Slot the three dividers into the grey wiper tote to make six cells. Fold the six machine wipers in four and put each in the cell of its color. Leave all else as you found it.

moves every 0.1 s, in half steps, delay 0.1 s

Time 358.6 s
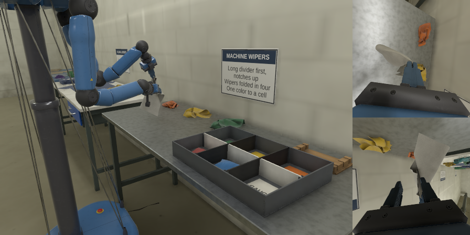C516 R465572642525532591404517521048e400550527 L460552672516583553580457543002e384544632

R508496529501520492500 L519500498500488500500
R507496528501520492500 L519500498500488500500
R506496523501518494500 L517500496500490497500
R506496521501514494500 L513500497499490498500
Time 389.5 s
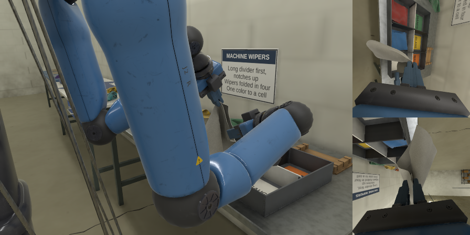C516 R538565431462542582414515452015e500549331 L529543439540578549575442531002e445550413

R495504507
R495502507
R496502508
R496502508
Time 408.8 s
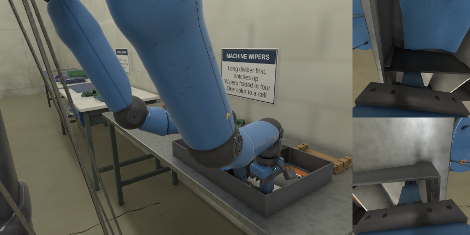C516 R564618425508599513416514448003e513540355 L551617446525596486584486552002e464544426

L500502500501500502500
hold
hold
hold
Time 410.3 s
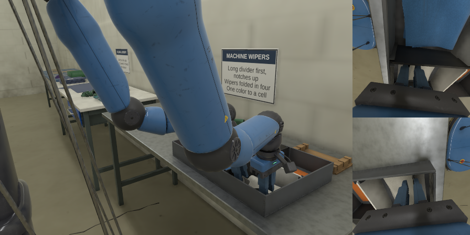C516 R564610424508599513416514448017e511541353 L550611446524596486585486551017e462545425

R499462498 L496462498500500500500
R496462498 L496462501502500499500
R495462497500500497500 L494462502
R495464497505500496500 L490464503502500496500
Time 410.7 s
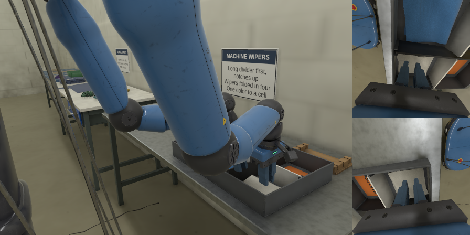C516 R563603424508599513416514448017e510541352 L550603446525596487585485551017e461545425

R493466495507498499500 L487466506503500495500
R491466495509498498500 L484466505505500496500
R491466495509500498500 L484466508505500496500
R491468495510498500500 L482468510505500496500
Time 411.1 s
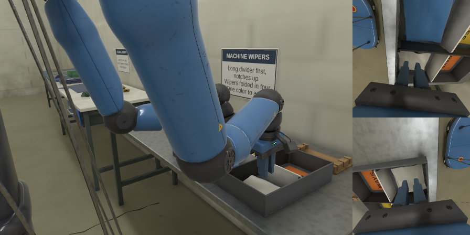C516 R562594423510598519416519448017e507544348 L547594447528595490584481551017e456547423

R491468495510498500500 L482468510505498496500
R491468495509498498500 L482468510505498496500
R491468495509498498500 L481468508505500496500
R491474495509498498500 L482472507505500496500
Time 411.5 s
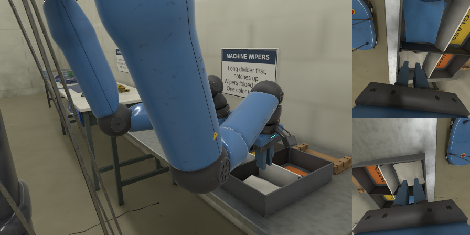C516 R560588422511596526417523449017e505545345 L543588449531595493583477551017e453548422

R492476496507500499500 L487478506505500496500
R495482497504500499500 L489484506
R497488500504500499500 L494488505502500499500
L497494503
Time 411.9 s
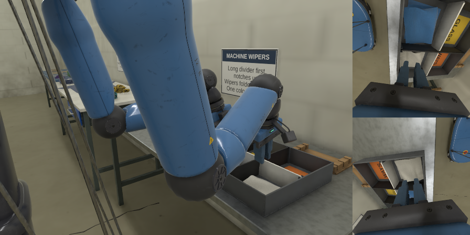C516 R558582421512594531418527450017e503547342 L540583451533594496582473550017e450549421

R500498500
hold
hold
R501498492 L506508498498500501500
R505494483 L513518494
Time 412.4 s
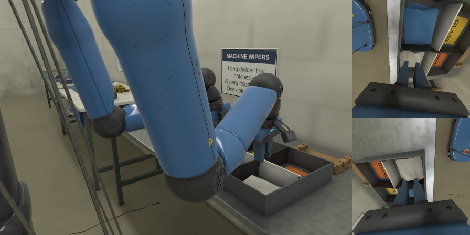C516 R558582421512594532418527450017e503547341 L539582451533594496582473550017e450549421

R508492475502498499500 L519530492498500504500
R510490468 L524540491497500505500
R509490464503500500500 L525544490497500505500
R511488466504500499500 L525542490497500505500
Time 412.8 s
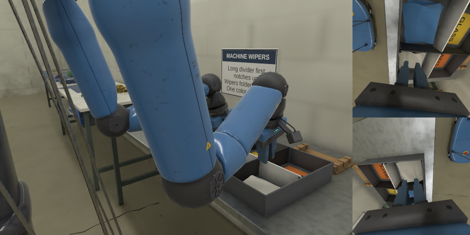C516 R560580415512594533418528450017e502548337 L544590449530595494583477551017e454548423

R509488467 L525542490497500505500
R509488470503498500500 L525542490497500505500
R508492475503498500500 L523544494
R508494481502500499500 L524544498498500501500
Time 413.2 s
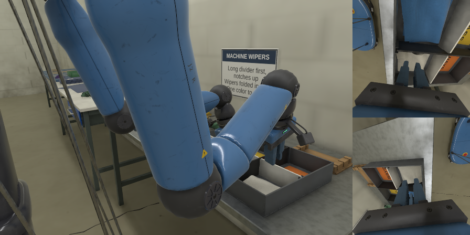C516 R562577408512593536419530450017e500549334 L550600447526596492584482551017e460546424

R504496489 L521544501498500501500
R501498494 L520542502
L515536503
L511526501
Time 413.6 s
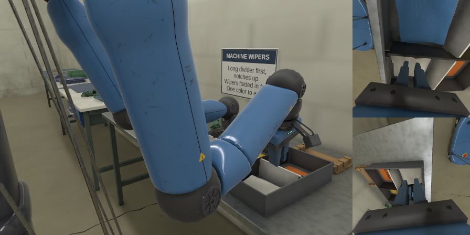C516 R563577406513592536419530450017e500549333 L555610447525596491584483551017e465543426

L506512501
hold
hold
L500500500
L501502502
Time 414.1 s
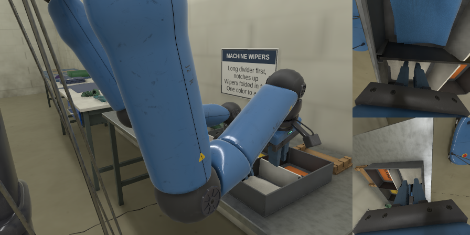C516 R563577406513592536419530450017e500549333 L556612447526596491584483551017e466543426

L505506503
L505508503
L505508503
L505508503
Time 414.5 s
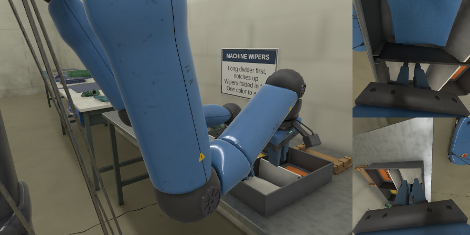C516 R563577406513592536419530450017e500549333 L557614448525596491584483551017e468542427

L507506505
L505508503
L505508503
L505508503
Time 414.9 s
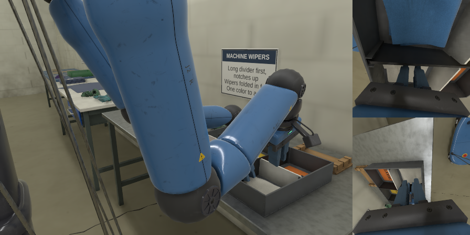C516 R563577406513592536419530450017e500549333 L558616449525596491584483551017e470541427

L507506505
L505508503
L505508503
L505508503
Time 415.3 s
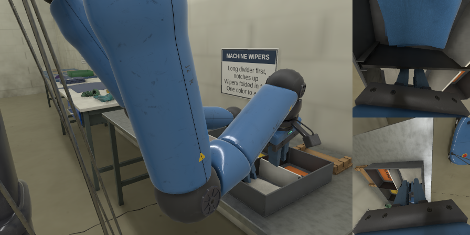C516 R563577406513592536419530450017e500549333 L559618450525596491584483551017e472540428

L507508505
L505508503500498500500
L504504502
hold
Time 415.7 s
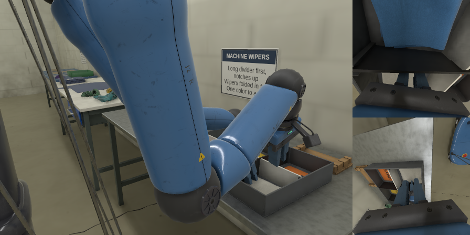C516 R563577406513592536419530450017e500549333 L561619451526596491584483552017e474539429

hold
hold
hold
L499492498
L499482498
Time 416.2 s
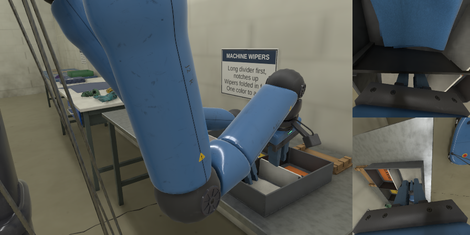C516 R563577406513592536419530450017e500549333 L561619451526596491584483552017e474539429

L497472500
L496462501501502502500
L493452501
L490448500
